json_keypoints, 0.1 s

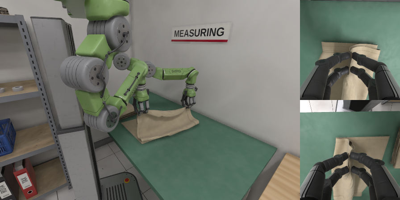R 232 -39 180, 3 10 -99, -28 96 8, 0, tips 18 -9 144, 18 7 144, -18 8 144, -18 -8 145. L 634 71 105, 0 0 -100, 28 -96 0, 0, tips 18 9 144, 18 -7 144, -18 -8 144, -18 7 144. Base. Camera 25 -747 566, 32 86 -39, 94 -34 1
{"right": {"points": [228.8, -51.0, 299.8, 235.3, -48.9, 179.6, 229.6, -29.8, 181.3], "thumb": [18.2, -9.1, 144.3], "index": [18.4, 6.7, 143.9], "middle": [-18.4, 8.1, 144.3], "ring": [-18.4, -8.2, 144.8]}, "left": {"points": [634.0, 71.3, 224.9, 636.8, 61.5, 104.9, 631.1, 81.1, 104.9], "thumb": [18.4, 9.5, 144.5], "index": [18.4, -6.9, 143.8], "middle": [-18.4, -7.9, 144.1], "ring": [-18.4, 7.5, 144.2]}, "base": [0.0, 0.0, 0.000]}

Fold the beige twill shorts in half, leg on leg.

{"right": {"points": [227.1, -47.2, 296.5, 233.7, -45.1, 176.3, 228.0, -26.0, 178.0], "thumb": [18.4, 17.8, 127.3], "index": [18.4, -30.5, 116.3], "middle": [-18.4, -30.2, 116.7], "ring": [-18.4, 31.0, 116.1]}, "left": {"points": [633.4, 72.9, 224.0, 636.1, 63.4, 104.0, 630.5, 82.6, 104.1], "thumb": [18.4, -17.4, 127.8], "index": [18.4, 29.9, 117.0], "middle": [-18.4, 29.4, 116.5], "ring": [-18.4, -30.2, 116.5]}}
